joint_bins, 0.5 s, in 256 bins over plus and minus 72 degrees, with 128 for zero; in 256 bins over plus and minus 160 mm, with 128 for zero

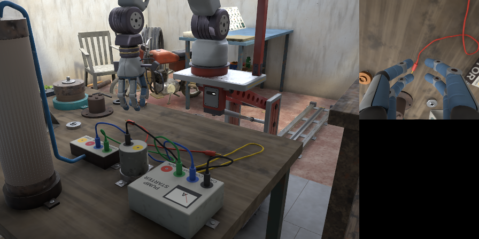R joints -3 31 116 3 33 -23, 766 31 78, 0 3 -100, 92 39 1, 23, tips 19 -20 146, 18 20 147, -18 20 146, -18 -20 147. Torso joints 421. Camera 1405 703 395, -73 -57 -38, -61 80 -1

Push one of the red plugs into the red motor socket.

129 132 131 129 120 161 47 128 128 128 128 128 128 128 128 128 128 128 128 128
